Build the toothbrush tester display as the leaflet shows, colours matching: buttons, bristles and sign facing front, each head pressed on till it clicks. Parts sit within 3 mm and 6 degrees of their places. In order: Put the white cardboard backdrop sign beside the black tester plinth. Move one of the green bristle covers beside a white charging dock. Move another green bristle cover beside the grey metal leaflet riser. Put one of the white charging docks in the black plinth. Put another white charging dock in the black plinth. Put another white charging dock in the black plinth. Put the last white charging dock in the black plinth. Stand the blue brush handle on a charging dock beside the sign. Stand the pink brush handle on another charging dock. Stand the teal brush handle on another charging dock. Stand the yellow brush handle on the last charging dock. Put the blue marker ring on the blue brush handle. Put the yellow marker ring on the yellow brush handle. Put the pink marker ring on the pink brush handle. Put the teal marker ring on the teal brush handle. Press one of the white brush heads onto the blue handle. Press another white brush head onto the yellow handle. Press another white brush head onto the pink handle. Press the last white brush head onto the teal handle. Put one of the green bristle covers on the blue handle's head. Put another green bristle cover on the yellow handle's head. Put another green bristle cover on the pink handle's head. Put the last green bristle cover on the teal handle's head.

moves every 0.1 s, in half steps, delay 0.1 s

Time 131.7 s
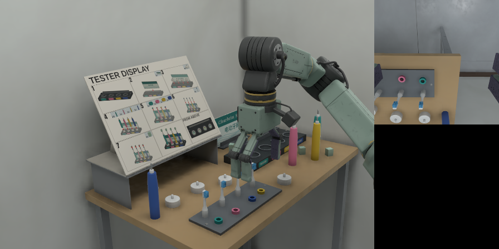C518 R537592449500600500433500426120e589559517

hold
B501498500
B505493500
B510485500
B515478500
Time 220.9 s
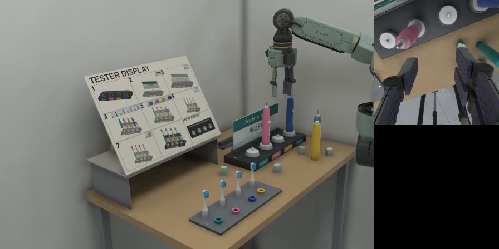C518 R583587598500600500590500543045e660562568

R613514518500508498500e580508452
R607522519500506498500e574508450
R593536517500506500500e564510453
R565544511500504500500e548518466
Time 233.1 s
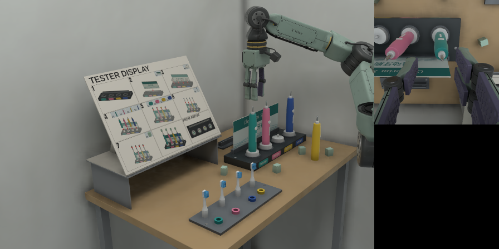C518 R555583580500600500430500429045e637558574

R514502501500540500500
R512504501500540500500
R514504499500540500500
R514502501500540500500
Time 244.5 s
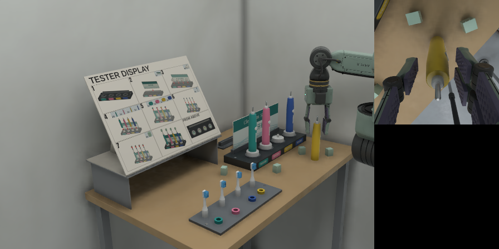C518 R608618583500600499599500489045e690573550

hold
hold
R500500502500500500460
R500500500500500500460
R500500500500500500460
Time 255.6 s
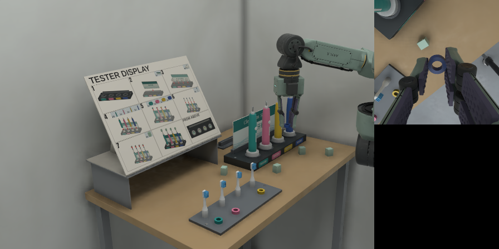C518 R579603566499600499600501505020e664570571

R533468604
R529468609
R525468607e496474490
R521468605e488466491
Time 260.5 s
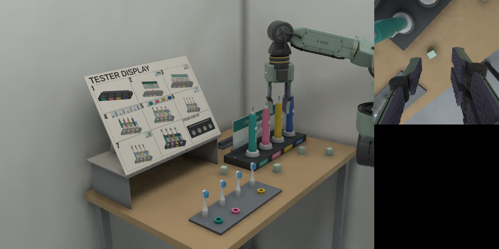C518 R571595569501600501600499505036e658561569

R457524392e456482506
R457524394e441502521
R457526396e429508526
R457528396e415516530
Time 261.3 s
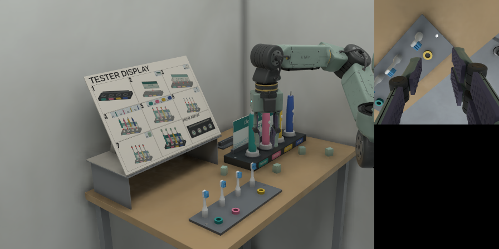C518 R554608528501600501600499505036e630560576

R482594457e441558525
R491596478e469550520
R498582494e491534512
R500558498
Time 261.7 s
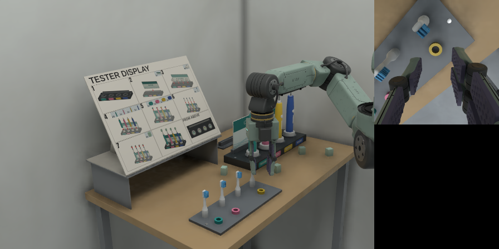C518 R551627520501600500600499505036e617570580

R500532500
R500514500
R500502502500500502500
R500500500
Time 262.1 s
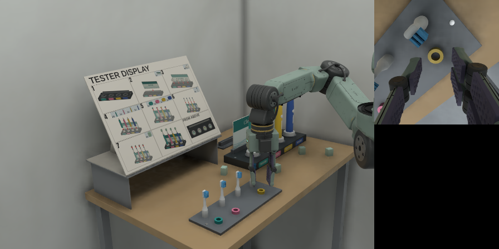C518 R551633520501600500600499505036e617573582

hold
R500510500
R498528500
R498538500
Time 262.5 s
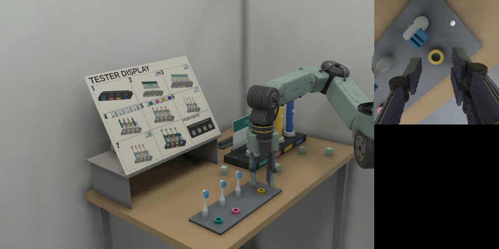C518 R551634520500600500600500505036e617574582

R498536500
R500522500
R500510500
hold
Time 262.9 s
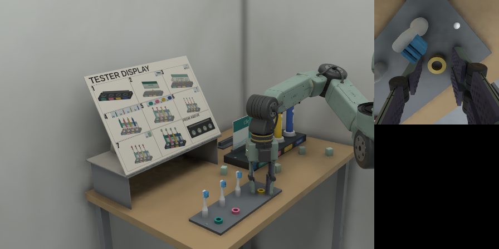C518 R550640520500600500600500505036e616576582

hold
hold
R500500500500500500464
hold
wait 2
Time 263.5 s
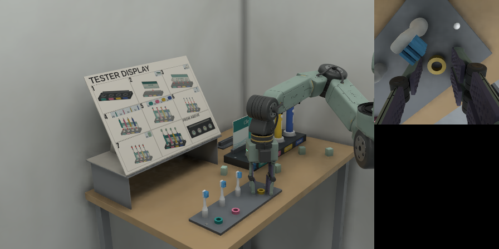C518 R550640520500600500600500505033e616576582

hold
hold
hold
hold
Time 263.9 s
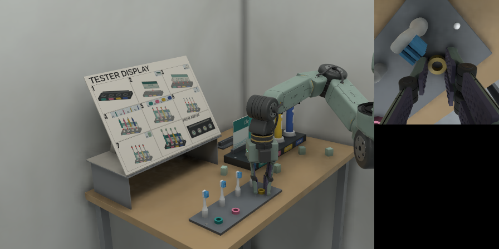C518 R550640520500600500600500505020e616576582

R504488504
R512466507
R533448518e548492500
R560442531e584500502
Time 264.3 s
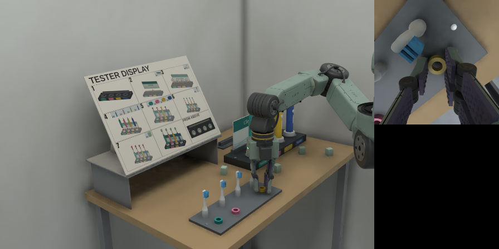C518 R551637521500600500600500505020e618575582

R577442550e612510498
R573444568e618516494
R560446583e609516487
R543448592e597488473
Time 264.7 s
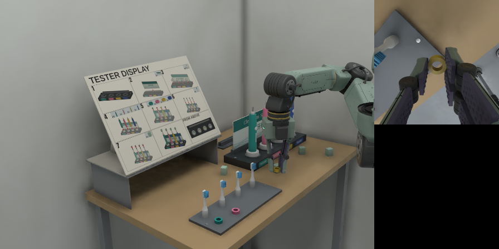C518 R565625530499600500600501505020e639577582

R531446601e585476468
R521444605e568460463
R517448605e549474472
R513448605
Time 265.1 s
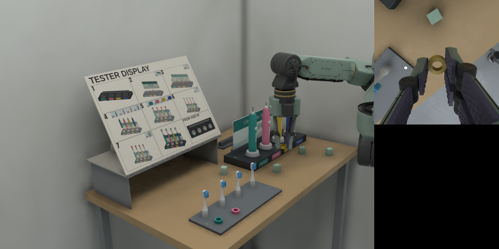C518 R572614550500600499600500505020e656574576

R513448607e521480483
R513448607e515464477
R513450603e505470484
R513448605
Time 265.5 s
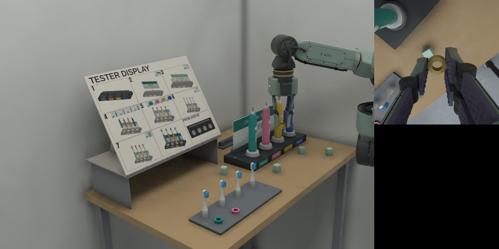C518 R575604571500600499600500505020e661569571

R513450607
R513450607
R511452604
R511458598
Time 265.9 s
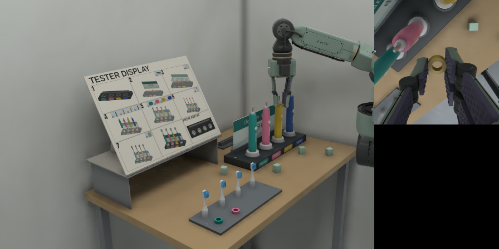C518 R578593593500600499600500505020e659566571

R508474582
R507496560
R504508532
R501508514
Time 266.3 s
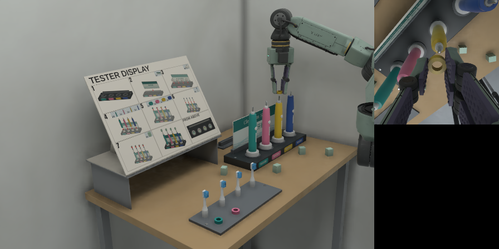C518 R580587609500600499600500505020e653564573

hold
hold
hold
R500506498
R500512498
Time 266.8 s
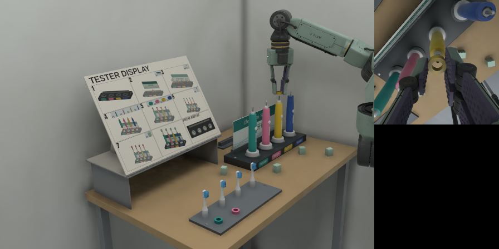C518 R580588611500600500600500505020e653565573

R500518500
R500522500
R500524500
R500524500e510502498
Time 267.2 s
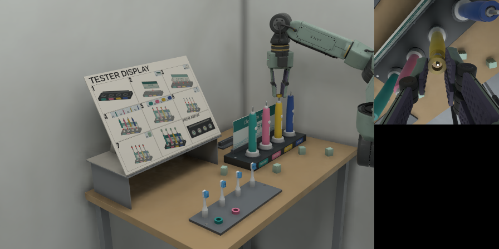C518 R580591611500600500600500505020e654566573

R500524500e510494494
R500520500e510490492
R500512500
hold
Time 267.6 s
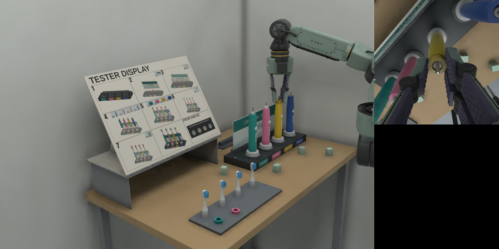C518 R580596611500600500600500505020e656566573

hold
R500502500500500500516
hold
hold
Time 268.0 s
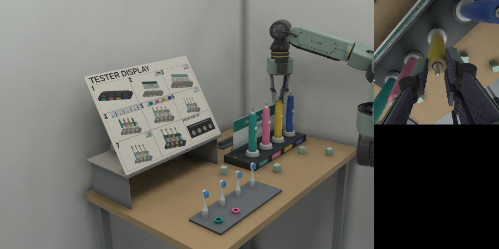C518 R580597611500600500600500505021e656566572

hold
hold
hold
R502490498
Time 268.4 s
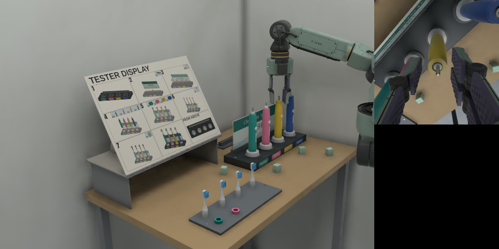C518 R580597611500600500600500505036e656566572

R502472494
R511470471500498500500
R525486439500496500500
R528508411500494500500
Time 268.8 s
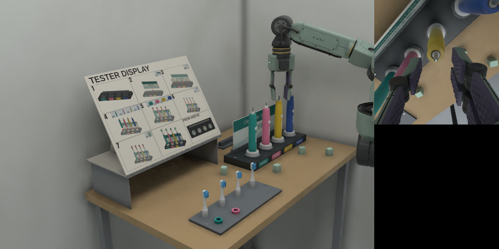C518 R582593607500600500600500506036e657564571

R515520395498494500500
R493528390498492500500
R475530393498492500500
R459530396498494500500
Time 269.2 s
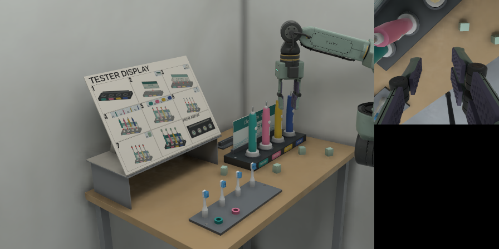C518 R583597586500600501599500511036e667564566

R449528400498494500500
R445528399498494500500
R445526403498494500500e451490518
R443526405498494500500e436510535
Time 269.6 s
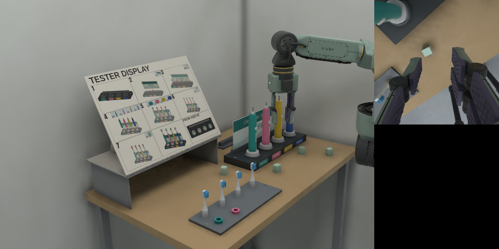C518 R573603566500600501599500515036e662561567

R441528405498492500500e426510536
R441528405498492500500e416512536
R443528403e407510531
R443528403498494502500e395518529
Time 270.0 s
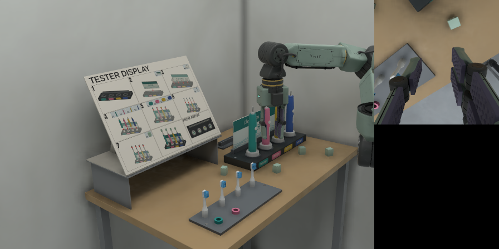C518 R561608546501600500598499520036e648562574

R443528405500494502500e389516521
R443526405498494502500e388506509
R443526405498494500500e380512504
R443526405500494500500e374516496
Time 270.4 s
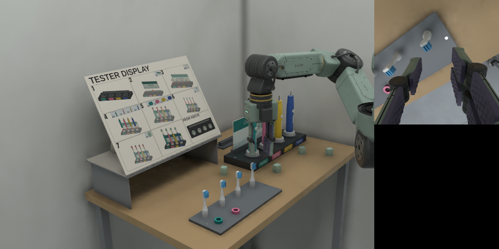C518 R549614526500600500597500523036e625564578

R443528405500494502500e367530491
R443530405498494502500e379520478
R443532405498494500500e386506464
R450540414498494500500e404498459
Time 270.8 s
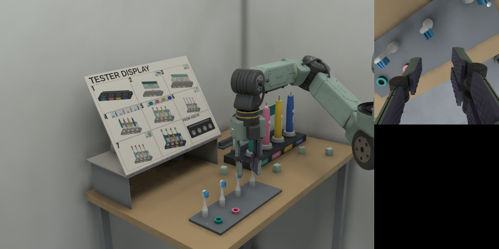C518 R537620507501600500596499528036e598568576

R456550424500494502500e416506462
R469552449
R483546473
R492532492498500502500
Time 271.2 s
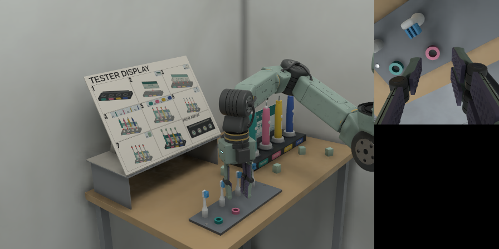C518 R529630493501600501595499531036e580569568

R498514498
hold
hold
R500518502
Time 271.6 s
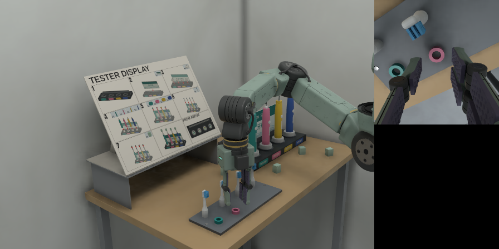C518 R529632493500600500595500531036e579570568

R498536502
R498540502
R500530500
R500516500
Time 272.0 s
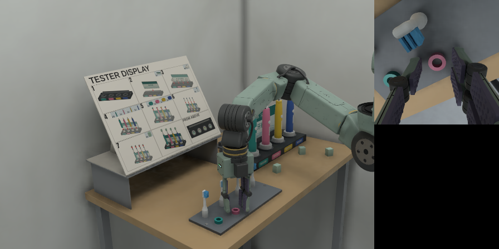C518 R529639493500600500595500531036e578573568

hold
hold
hold
R500500500500500500464
hold
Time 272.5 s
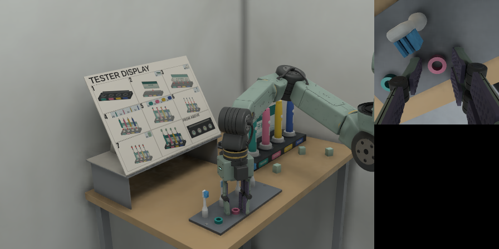C518 R529640493500600500595500531036e578573568

hold
hold
hold
hold
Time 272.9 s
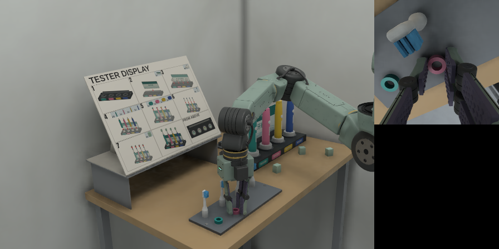C518 R529640493500600500595500531020e578573568

R502496500
R510478504
R523458511
R549446526
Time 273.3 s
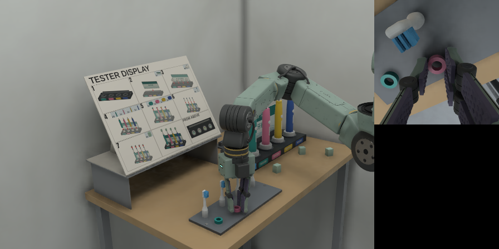C518 R530637493500600500595500531020e579572569

R574446540e580486536
R579448560e598498543
R570450577e608508543
R552452588e606514537
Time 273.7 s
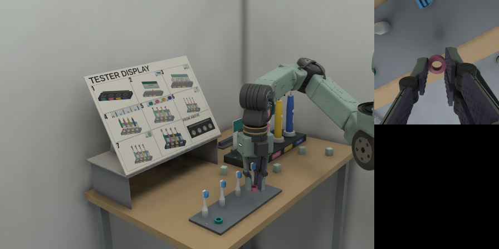C518 R544626503499600500595501531020e594569575

R541452596e602518529
R531452603e595520521
R523454605e587516514
R519454605e590490500
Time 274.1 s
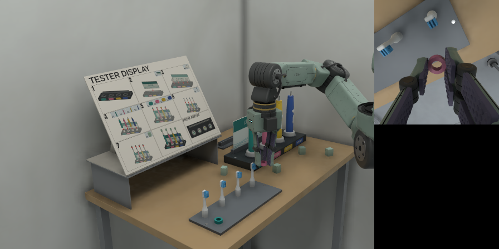C518 R552616522499600499595501531020e616573581

R519452609e586484494
R521454605e577478486
R519454607e569478485
R519454607e555486487
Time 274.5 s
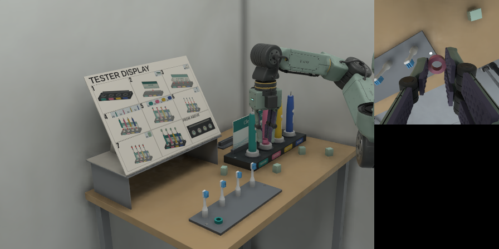C518 R556606544500600499595500531020e634571581

R519454605e547480484
R519454607e541472480
R519454607e527478485
R519454607
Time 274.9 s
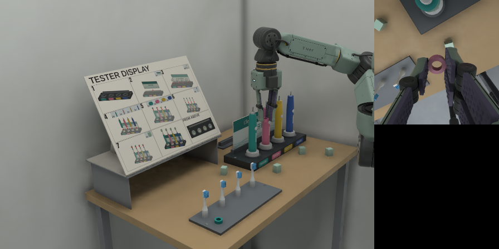C518 R561597566500600499595500531020e644567577

R519456607
R517460603e505470484
R517466593e503466482
R511486570
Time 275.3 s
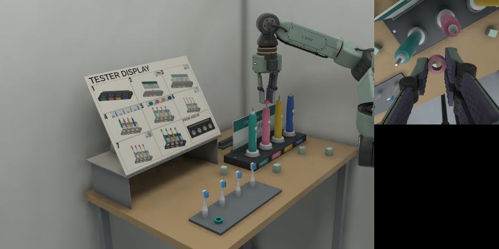C518 R565588587500600499595500531020e646564575

R506506544
R503512524
hold
hold
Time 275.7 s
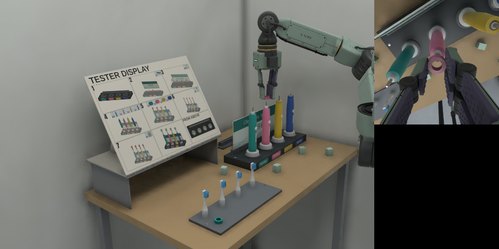C518 R566588595500600500595500531020e646563574

hold
R500506500
R500514500
R500520500
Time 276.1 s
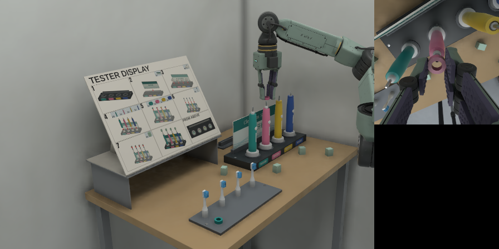C518 R566589595500600500595500531020e647563574

R500520500
R500522500
R500524500
R500524500
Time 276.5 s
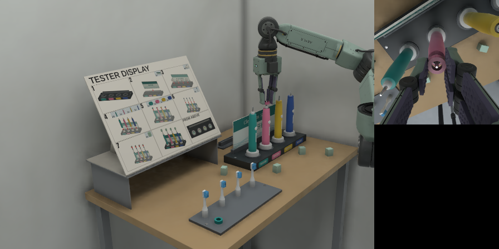C518 R566593595500600500595500531020e648565575

R500520498
R498512500
hold
R500502500
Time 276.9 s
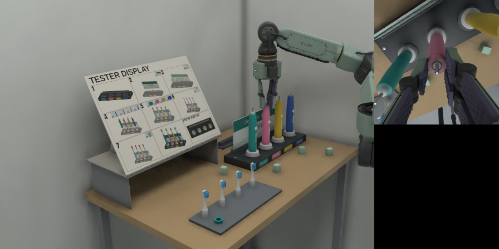C518 R566596595500600500595500531020e649567576

hold
R500502500500500500516
hold
hold
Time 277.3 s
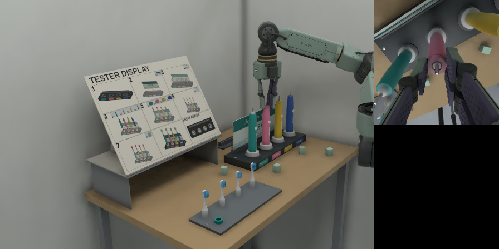C518 R566597595500600500595500531023e649567576

hold
hold
hold
R500496500
R500480500
